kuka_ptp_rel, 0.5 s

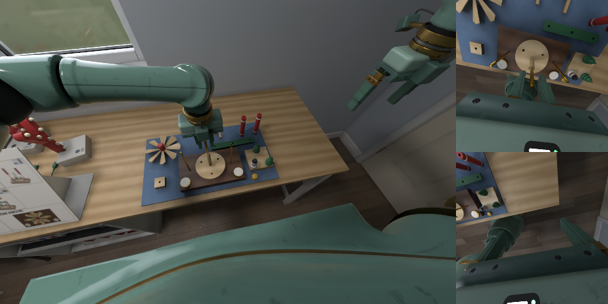R joints 54 85 -28 115 150 -140 84, 360 -442 347, -1 1 -100, 0 -100 -1, 110. L joints 99 12 -103 99 118 -93 114, 420 -2 206, 0 0 -100, 0 -100 0, 26. Torso joints 339. Base. Camera 133 -14 610, 51 -11 -85, -21 -98 0

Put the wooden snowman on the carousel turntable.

R: PTP_REL {A1 -1.96, A2 -6.22, A3 -1.91, A4 6.69, A5 -6.98, A6 3.54, A7 1.76}
R: GRIP(42.0)
L: PTP_REL {A1 4.45, A2 0.87, A3 1.40, A4 1.11, A5 5.44, A6 -2.19, A7 0.34}
